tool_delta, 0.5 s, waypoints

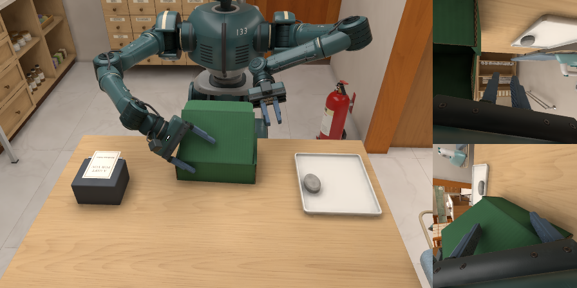R -57 647 769, 81 58 -9, -57 74 -37, 91. L 156 613 881, 12 33 -94, 98 -18 6, 22. Base. Camera 742, -1 62 78, 100 2 0

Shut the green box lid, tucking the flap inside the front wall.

R500500500500500500499 L410506527534520559501 B500500500
